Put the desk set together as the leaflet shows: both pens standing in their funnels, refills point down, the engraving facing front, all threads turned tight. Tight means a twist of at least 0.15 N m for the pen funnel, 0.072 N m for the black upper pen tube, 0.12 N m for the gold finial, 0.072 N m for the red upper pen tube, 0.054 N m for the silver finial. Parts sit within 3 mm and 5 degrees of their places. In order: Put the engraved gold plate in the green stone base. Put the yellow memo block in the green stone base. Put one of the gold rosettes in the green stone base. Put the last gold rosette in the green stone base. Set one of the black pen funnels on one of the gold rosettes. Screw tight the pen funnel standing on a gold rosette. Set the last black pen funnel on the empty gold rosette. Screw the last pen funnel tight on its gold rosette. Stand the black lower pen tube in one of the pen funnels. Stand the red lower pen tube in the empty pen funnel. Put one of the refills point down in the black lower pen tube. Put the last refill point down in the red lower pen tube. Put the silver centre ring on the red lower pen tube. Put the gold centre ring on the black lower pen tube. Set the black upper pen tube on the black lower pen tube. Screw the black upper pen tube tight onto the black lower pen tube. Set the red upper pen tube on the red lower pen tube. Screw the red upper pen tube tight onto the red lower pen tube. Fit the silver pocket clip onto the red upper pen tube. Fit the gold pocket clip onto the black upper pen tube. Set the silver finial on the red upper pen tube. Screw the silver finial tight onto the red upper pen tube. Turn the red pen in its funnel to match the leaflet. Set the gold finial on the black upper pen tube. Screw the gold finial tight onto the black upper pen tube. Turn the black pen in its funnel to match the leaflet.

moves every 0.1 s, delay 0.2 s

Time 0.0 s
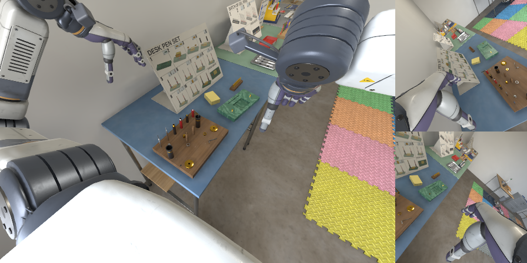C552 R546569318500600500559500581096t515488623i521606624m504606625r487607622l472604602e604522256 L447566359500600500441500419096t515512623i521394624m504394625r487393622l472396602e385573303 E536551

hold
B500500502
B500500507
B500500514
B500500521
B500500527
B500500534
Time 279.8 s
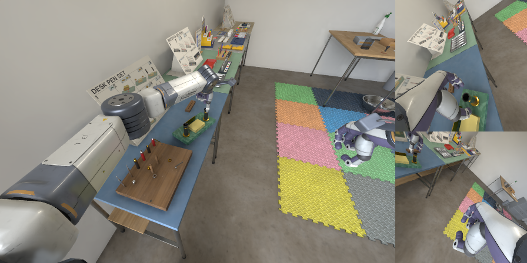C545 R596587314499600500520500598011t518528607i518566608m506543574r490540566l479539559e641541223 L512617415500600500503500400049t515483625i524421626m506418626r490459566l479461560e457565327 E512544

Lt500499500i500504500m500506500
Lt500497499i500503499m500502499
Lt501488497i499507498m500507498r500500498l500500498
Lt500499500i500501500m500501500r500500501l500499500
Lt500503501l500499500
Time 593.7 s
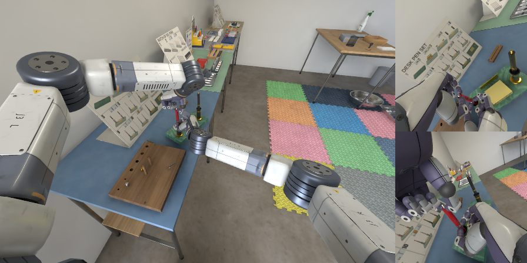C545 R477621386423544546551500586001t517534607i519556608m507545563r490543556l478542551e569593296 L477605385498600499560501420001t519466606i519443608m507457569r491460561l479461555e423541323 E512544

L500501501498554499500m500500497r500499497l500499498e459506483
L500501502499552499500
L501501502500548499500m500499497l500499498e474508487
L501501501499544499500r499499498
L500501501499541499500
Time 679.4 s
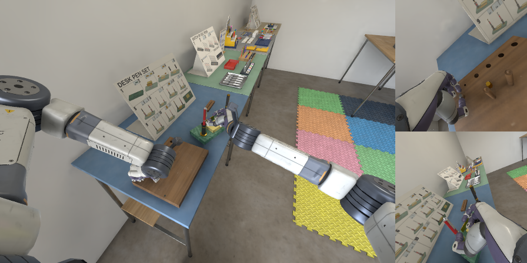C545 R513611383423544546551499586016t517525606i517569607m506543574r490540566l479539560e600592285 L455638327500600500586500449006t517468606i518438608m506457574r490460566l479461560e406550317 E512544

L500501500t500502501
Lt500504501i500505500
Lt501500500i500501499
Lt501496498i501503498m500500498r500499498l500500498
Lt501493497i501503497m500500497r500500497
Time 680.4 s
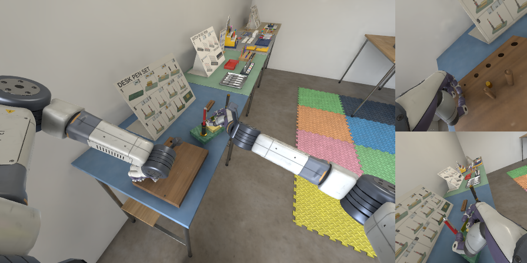C545 R513611383423544546551499586016t517525606i517569607m506543574r490540566l479539560e600592285 L455638327500600500586500449001t517466606i519443607m506457570r490460562l479461556e406550318 E512544

R498501501 L500494500t501493497i501508496m500500497l500500498
R495503503499500500500 L500484500t501492496i502509495m500500497r500499497l500500498
R493504504 L501472501t501490496i502510495m500500497l500499498
R494504504 L503463503r500499498l500499498
R493505504e493499505 L508459508m500499498r500499498e498476495
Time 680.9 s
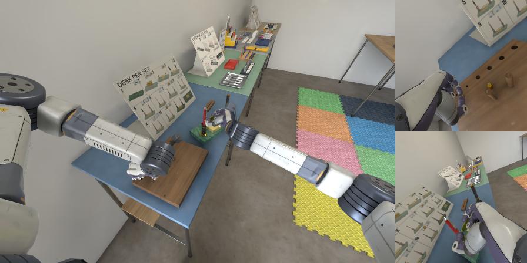C545 R512612384423544546551500586016t517525606i517569607m506543574r490540566l479539560e598592286 L455632327500600500586500449001t517466606i520444608m506456565r490459558l479460553e405547316 E512544

R491506506 L513458515e505474498
R490506506 L520461522499498500500e514478503
R491506505 L525467528499496500500r499498499l500499499e521482507
R494504504t500505500i500495500 L529475532500495500500
L532482534500494500500
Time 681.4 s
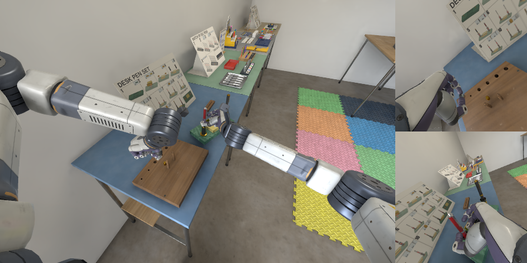C545 R507615386423544546551500586016t517525606i517569607m506543574r490540566l479539560e594593288 L462612335500600500587500451001t517466607i519444609m506456563r490458556l478459551e406537316 E512544

L533486536500495500500e540483510
Rt501502500i501495500 L533488537501496500500e542485509
Ri501495500 L533488537501496500500e540492508
Rt500497500 L534489536500495500500
Ri500495500 L533489537501495500500
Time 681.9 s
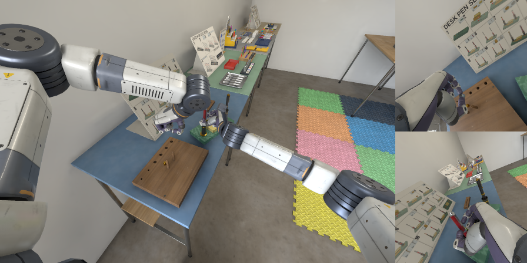C545 R506615387423544546551500586008t517530606i518562608m506543574r490540566l479539560e592593289 L479603354500600500591500460001t517466607i519444609m506455563r490457556l478458551e425530321 E512544

Ri500495500 L533489537501496500500
Ri500495500 L533489536501496500500
Ri501495500 L532489535501495500500
Ri501495500 L529492532501495500500
Rt500502500i500499499 L524496528501496500500
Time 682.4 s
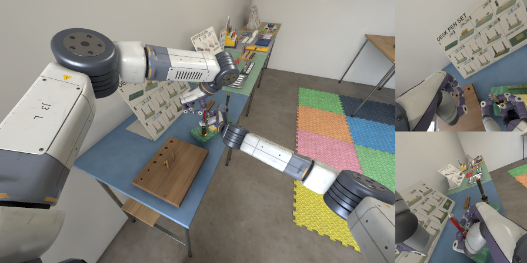C545 R506615387423544546551500586007t517527606i519555608m506543574r490540566l479539560e592593289 L499596376499600499595500469001t517466607i519444609m506455563r490457556l478458551e455534325 E512544

Rt500505499i500497497m500500498r500500498l500500498 L518501521
Rt501508497i501494495m500500497r500500497 L510506512501499500500
Rt501508497i502493495m500500497l500500497 L504507506
Rt501507497i502490495m500500497r500500497
Rt501507496i502489494m500500497r500500497l501501498
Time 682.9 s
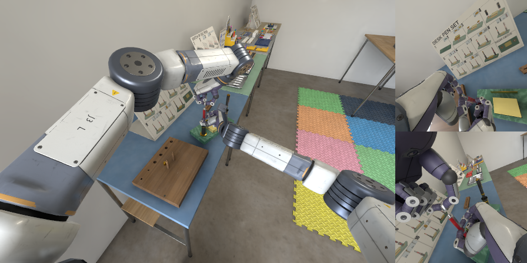C545 R506615387423544546551500586002t518532606i519555608m506543571r490540564l479539557e592593289 L507597385500600499596500473001t517466607i519444609m506455563r490457556l478458551e471540323 E512544

Rm500500497l501501498
Rt500506496m500500497r500500497l501501498
hold
Rm500500497r500500497l500500498
hold
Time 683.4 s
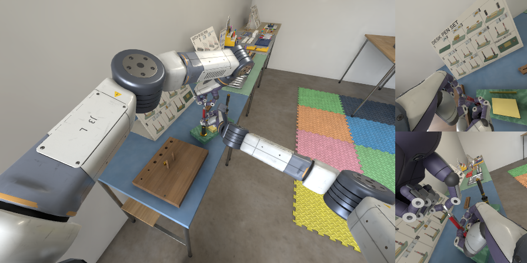C545 R506615387423544546551500586002t518533607i519555609m506544566r490540559l479541554e592593288 L507597385499600500596501473001t517466607i519444609m506455563r490457556l478458551e471540323 E512544

Rm500500497r500501497l500500498
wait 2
Rm500501499r499501499l500501499 L498502500499500498500
L495504499497500496500t502491496i502510493
L496505500
Rm500501500r500502499 L498504500
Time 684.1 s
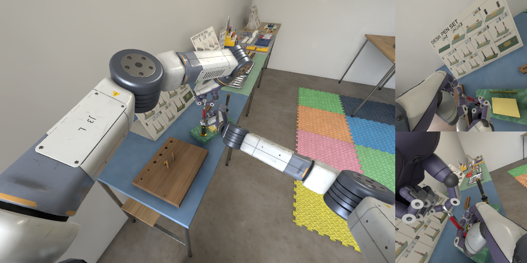C545 R506615387423544546551500586002t518533607i519555609m506544563r490542556l478541551e592593289 L506598385502600498596498473001t517466607i519444609m506455563r490457556l478458551e469540324 E512544

hold
L501502500
hold
L500502500
L500502500
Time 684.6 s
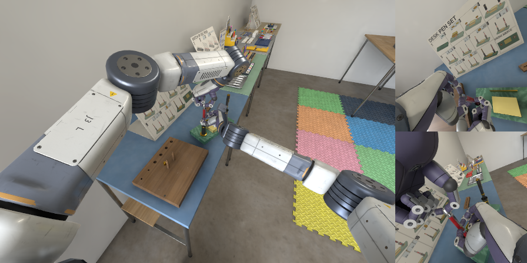C545 R506615387423544546551500586002t518533607i519555609m506545563r490543556l478542551e592593289 L506599385503600497596496473001t518466607i520444608m506455563r490457556l478458551e468541324 E512544

hold
hold
hold
Rt500510493i503484489 L500500500500509500500t502487493i502514491
Rt501511493i504483489 L500501500500519500500t502486493i502515490
Rt500511493 L498501501501523499500t502485492
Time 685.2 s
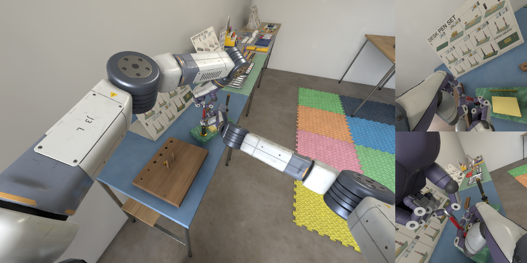C545 R506615387423544546551500586002t518533607i519555609m506545563r490543556l478542551e592593289 L506600385503600497596497472001t518466607i520444608m506455563r490457556l478458551e467541324 E512544

L498501501501525499500
L499501502500533499500e468487501
L500501502500542500500
L499501502501546500500
L499501502501547499500e454497498
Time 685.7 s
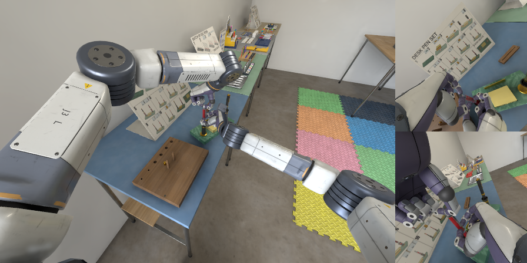C545 R506615387423544546551500586002t517533607i518555609m506545563r490543556l478542551e592593289 L506600386502600497568496427001t518466606i519444608m506455563r490457556l478458551e450535325 E512544

L500501502501546499500
L501501502501546499500
L501501502501547499500e465509496
L500501502501546499500
L501501502501544499500
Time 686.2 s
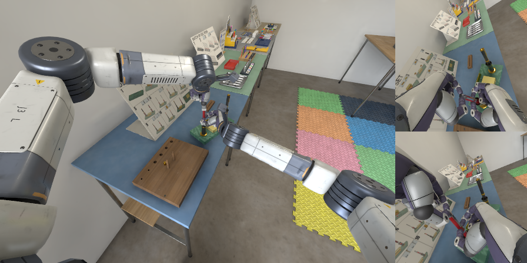C545 R506615387423544546551500586002t517533607i518555609m506545563r490543556l478542551e592593289 L506600386500600498488498401001t518466606i519444608m506455563r490457556l478458551e429537324 E512544

L501501502500541499500
L501501502500539499500
L502500501500539499500
L502500501501540499500e509537506
L501500501501543499500
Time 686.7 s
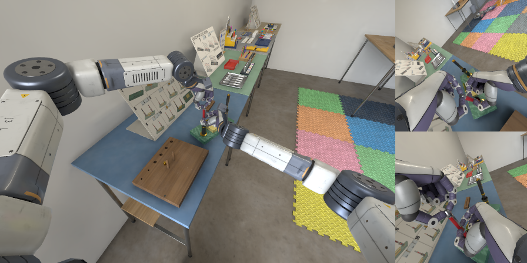C545 R506615387423544546551500586002t517533607i518555609m506545563r490543556l478542551e592593289 L507600387499600499426499433001t518466606i519444608m506455563r490457556l478458551e422545324 E512544

L501501500501546499500
L502501499501548499500
L502500499501542500500t502490495i502511493
L501500499500524500500t500498499i500503499
Lt500502500i500499500
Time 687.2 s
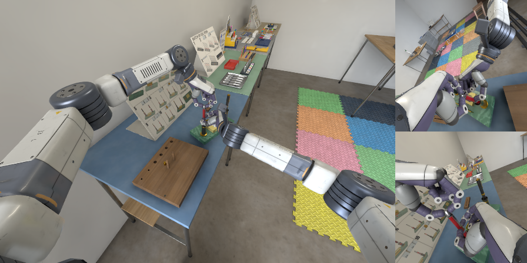C545 R506615387423544546551500586002t517533607i518555609m506545563r490543556l478542551e592593289 L507600387501600501401501515001t518466607i519444608m506455563r490457556l478458551e441558328 E512544

L499500500500500501500t500504500i500496500
Lt500506500i500492500m500500501r500501501l500500501
L500500500499499500500t499506500i499492499m500501505r500502504l500502504
L500500500498494499500t499501500i499495499m500500506l501503504
L499500500498477500500t500498500i500499499m500500506r500502506l501501504
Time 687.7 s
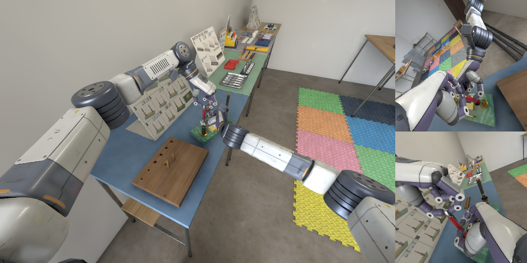C545 R506615387423544546551500586002t517533607i518555609m506545563r490543556l478542551e592593289 L507600387501600501404501527009t518471607i519439609m506456563r490457556l478458551e443558328 E512544

L498500501499462500500i500501500m500500506r500500504l501500502e451497494
L497500500499456500500m500501505r500500503l500500502
L498500500499457500500r500500502l500500502
L500500500500458500500m500500502r500500502
L500500499500459500500r500500502l501500502
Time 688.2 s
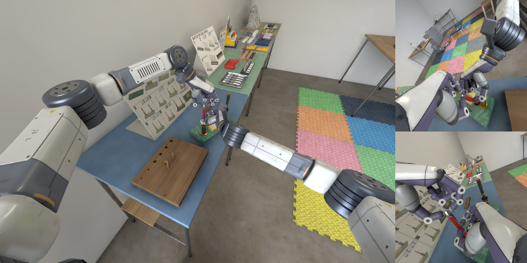C545 R507614387423544546551500586002t517533607i518555609m506545563r490543556l478542551e593593289 L507599387501600499402501480009t518470607i518436608m506456572r490459562l478460556e428556326 E512544

L499500499499459500500r500500502
L500500500499458500500e502491500
L500500500499457500500l500500501e510507504
L500500500499454500500
L499501500499450500500
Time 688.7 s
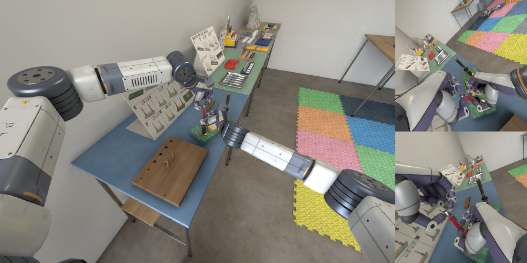C545 R506614387423544546551500586002t517533607i518555609m506545563r490543556l478542551e592593289 L506600387501600499443500418009t518470607i518436608m506457574r490459565l479461558e421548324 E512544

L500500499499447501500
L500501499498447502500e547494507
L500501499498447502500t499495500i500505500
L500500499499447501500
L501501498498447501500t500495500i501505500e557504499
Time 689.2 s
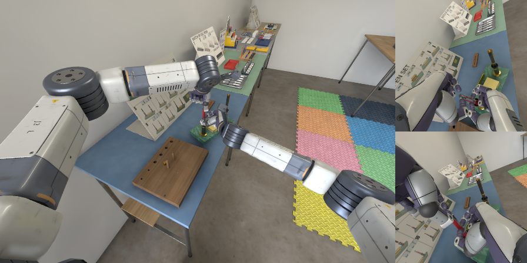C545 R506615387423544546551500586002t517533607i518555609m506545563r490543556l478542551e592593289 L506600386503600499540498408009t518470607i518436608m506457574r490459566l478461559e442549328 E512544

L501500498498446501500t501502500i501505500
L501501497498456501500i501505500
L501502497498478501500i500505500
L500501499499504501500t500496498i500503498m500500499
L499501501500529500500t501490495i501507495m500500497r500500497l501500498
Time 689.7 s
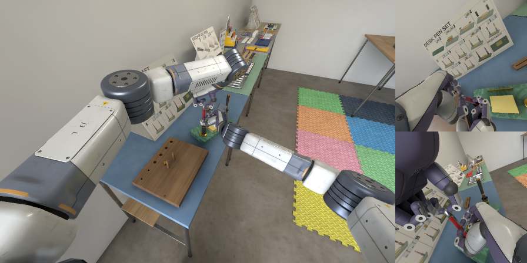C545 R506615387423544546551500586002t517533607i518555609m506545563r490543556l478542551e592593289 L506600386503600500595498468003t518468607i519443608m506457574r490459566l478461559e464551326 E512544

L498501502501545499500t501489495i502507494e450491507
L498500501501551499500t501491496i502509495m500500497l501500497
Rt500511493i504483487 L499500501501553500500t501490495i502511494m500500497r500500497
L501500501501553499500t501489495i502512493m500500497l501500498e448499497
L501501501500553499500t501487493i502514491m500500497r500500497l500500498
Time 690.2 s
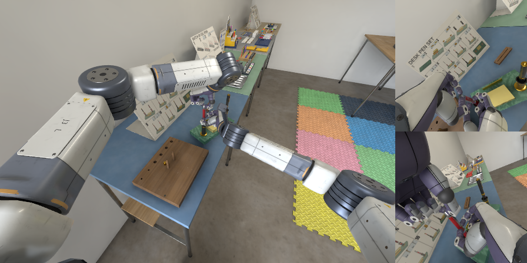C545 R506615387423544546551500586002t517533607i518555609m506545563r490543556l478542551e592593289 L506600386502600499558498419001t518466606i519444608m506456571r490460563l479460557e443549328 E512544

L500501501500553499500t501486492i503515490m500500497r500500497l500500498
L500501501501552499500m500500497l500500498e462508492
L500501502501549499500t502486492m500500497r500499497l500499498e472505493
L501501501501545498500m500500497l500499498e482504495
L501501501501543498500
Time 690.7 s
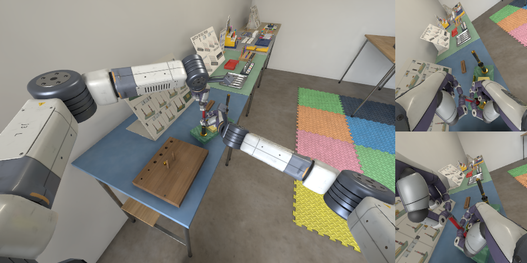C545 R506615387423544546551500586002t517533607i519555609m506545563r490543556l478542551e592593288 L506600386501600499466499406001t517466607i520444608m507456566r490460559l479460553e423551324 E512544

L501501502501541499500
L501501502500542499500m500499499r500499499l500499499
L501500501500543499500
L501500500501543499500e529521507
L501500500501544499500r499499499
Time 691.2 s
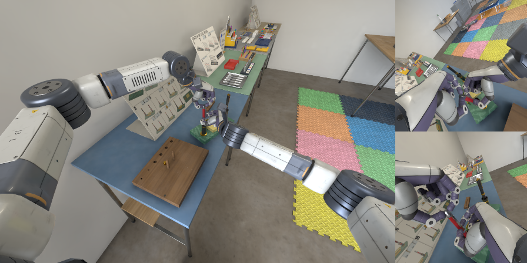C545 R506615387423544546551500586002t517533607i519555609m506545563r490543556l478542551e592593289 L507600386501600499409501459001t517466607i520444608m507456563r490458557l478459551e425558325 E512544

L501501500500545499500
L501501500500534500500
L501500500500517500500
hold
R499500499500499500500 Lt502488493i502513491
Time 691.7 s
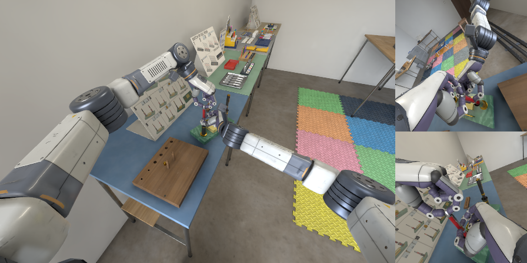C545 R506615387423544546551500586002t518533607i519555609m506545563r490543556l478542551e592593289 L507600386502600499403503525001t517466607i520444608m507455563r489457556l478458551e442561328 E512544

Lt502489494i501512492
L501500500t502491495i501510493
Lt502490495i502511493
Lt501495497i499507495m500499499r500499499
hold
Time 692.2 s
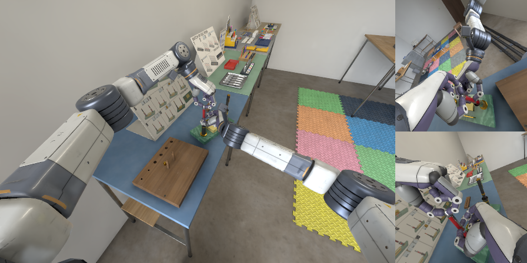C545 R506615387422544545550500586002t518533607i519555609m506545563r490543556l478542551e592593289 L507600386502600499404502529002t518466607i519444608m507455563r489457556l478458551e445560328 E512544

Lt501496498i501505497
L500501501t500499500i500501500m500501501r500501500
Lt500502500i500499500
L499501501500499500500t500504500i500496500
L499501501500493500500t500506500i499492500m500500501r500500501l500500501
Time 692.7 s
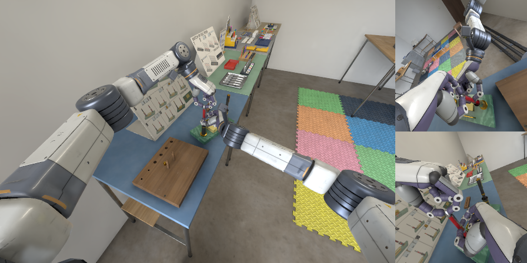C545 R506615387422544545550500586002t518533607i519555609m506545563r490543556l478542551e592593289 L507600387502600499404502529002t518466607i518444608m507455563r490457556l478458551e445560328 E512544

L499501501499477500500i499492499m500501505r500502503l500501504
L499500501499463500500t499500500i499496499m500502507r500501506l500501503
L498500500499457500500m500501507r500501504l501502505
L499499499499456500500i500501500m500500506l501500503e461492492
L500500499499456500500t500499500m500499504r500499504l500500503
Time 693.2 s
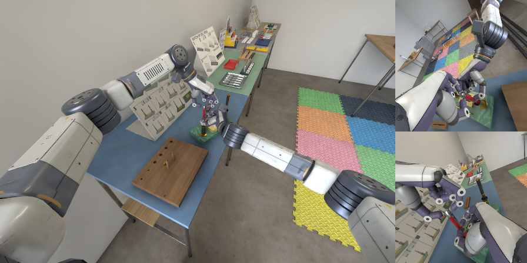C545 R506615387422544545550500586002t517533607i519555609m506545563r490543556l478542551e593593288 L507601387502600499400501491010t518471607i518435608m507457569r490459560l478459554e429563326 E512544

Rt499510493 L500500500499457500500l500500502
Re500499500 L499500500499457500500m500500502e492492498
L499500500499456500500r500500502l501500501
L500500499499454500500r500501501l501500501
L500500499499452501500
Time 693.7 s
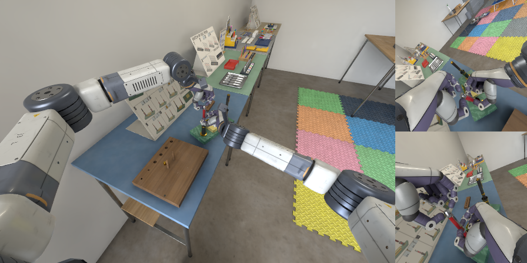C545 R506615387422544545550500586002t517533607i519555609m506545563r490543556l478542551e592593289 L506601387501600499432500427009t517470607i518436608m507457574r490458564l478460558e421558324 E512544

L500500499499449501500r500501501l500501501
L500500500499447501500e540493508
L500500499499447501500t500499500i500501500
L500500499498447501500t500499500i500505500
L500500498498446501500t500499500e556499502
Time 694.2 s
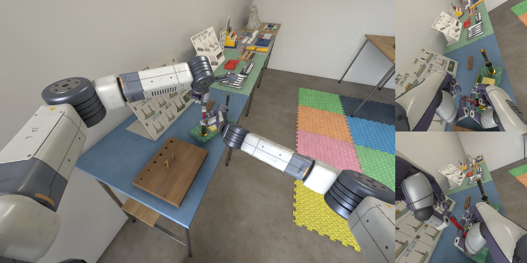C545 R506615387422544545550500586002t517533607i519555609m506545563r490543556l478542551e592593289 L506601387503600499525499403009t517470607i518436608m507457574r490460566l478461559e437554327 E512544

L501501498497446502500i500505500
L501501497497447502500i500505500e561496493
L501501497498460501500i500505500
Lt500501500i500505500
L499500499500509500500i501505500
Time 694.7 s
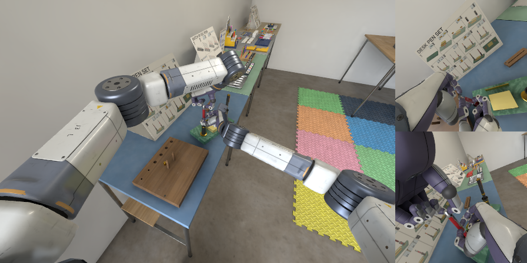C545 R506615387422544545550500586002t517533607i519555609m506545563r490543556l478542551e592593288 L506601386502600499594497465004t517469607i518443608m507457574r490460566l478461559e465553326 E512544

L499500501500533500500t501497499i501502499e463495506
L499500501500547500500t501493497i501504496m500500497r500500497l501500498
L499501501501552500500t501491496i501506495e445494503
L500501501501553499500t500491496i501509494m500500497r500500497l501499497
L500500501501553499500t500491495i502511493m500500497r500500497l501499497
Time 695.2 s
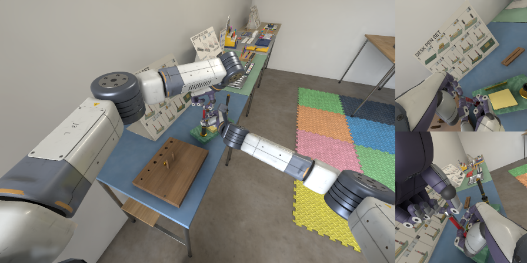C545 R506615387422544545550500586002t517533607i519555609m506545563r490543556l478542551e592593289 L506601386502600499571498429002t518467606i519444608m507457573r490460565l479461558e447551328 E512544

L500501501501553499500t500490495i503512492m500500497r500500497
L500501502501553499500t500489494i503514491m500500497r500500497l500500498
L500501502500551499500t500487493i504515490m500500497r500500497l500500498
L500501502501549499500m500500497l500500498
L500501502501546498500m500500497r500499497l500499498e484508496
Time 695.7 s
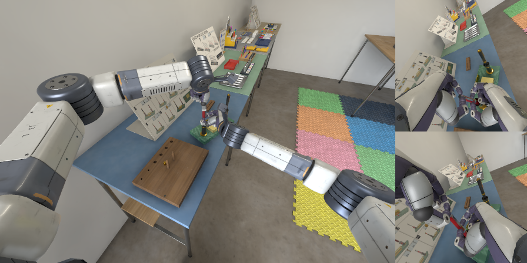C545 R506615387422544545550500586002t517533607i519555609m506545563r490543556l478542551e592593289 L506600386501600499479499402001t519467607i518444609m507457568r490460560l479460555e425554325 E512544

L500501501501544498500m500500497l500499498
L500500502501543499500
L500500502500543499500
L501500502500544499500t499487492m500499499r500499499l500499499
L501500501500544499500
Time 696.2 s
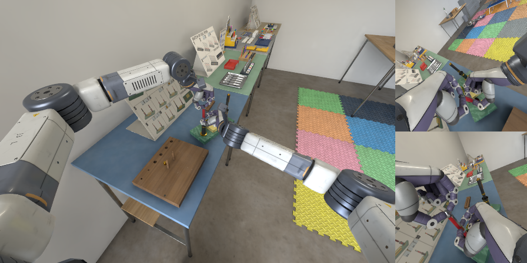C545 R506615387422544545550500586002t517533607i519555609m506545563r490543556l478542551e592593289 L507600386501600499418501443001t519467607i518444609m507457564r490459557l478459552e421558324 E512544

L500500501500544499500
L500501500500542499500t498489494i503513491m500499499r500499499
L501500500500528499500t499495498i501506497
Lt500501500i500499500m500501500r500501500
Lt500503500i500497500m500501501r500501501
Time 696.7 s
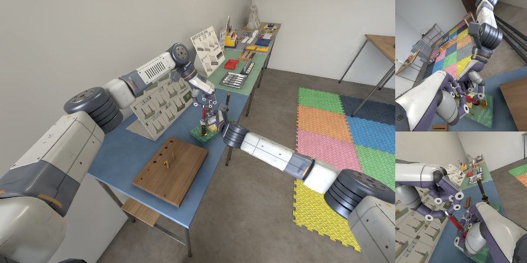C545 R506615387422544545550500586002t517533607i519555609m506545563r490543556l478542551e592593289 L507600387502600500403502525002t520466607i518444609m507455563r490458556l478458551e444561328 E512544

L499500500499498500500t500505500i499495500
L500501500499484500500t499507501i499492499m500501504r500501502l500500502e477503499
L500501501499467500500t498501500i499494499m500500506r500501506l501502505
L497501500499458500500i500497499m500500506r500501505l500502503
L498500500499456500500m499500506l501502505e458494492
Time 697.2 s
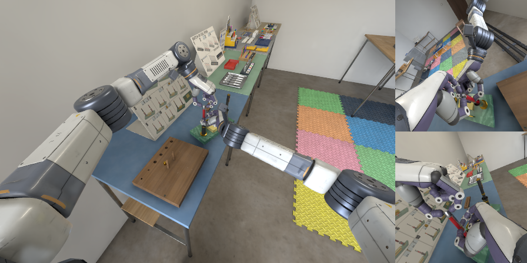C545 R506615387422544545550500586002t517533607i519555609m506545563r490543556l478542551e592593288 L507601387501600499401501513011t519472607i518437608m507457565r490459558l478458552e435562327 E512544

L500500500499456500500i500501500m499500505r500500502l500500503
L500500500499457500500r500500502
L499500499499457500500l500500502
L499500500499457500500r500500502l500501502e497492500
L500500500499455500500r500500502l500500501
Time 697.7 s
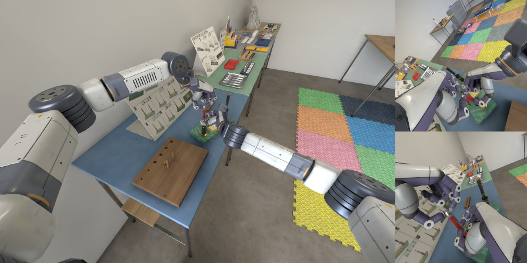C545 R506615387422544545550500586002t517533607i519555609m506545563r490543556l478542551e592593289 L506601387501600499422500438009t518470606i518436608m506457573r490460563l478460558e420556324 E512544

Rt499510494i504482486 L500500500499453500500l500500501
L500499499499450501500m500500501
L500500499499447501500r500500501e537491508
L500500500499447501500
L500501499499447501500t500495500i501505500
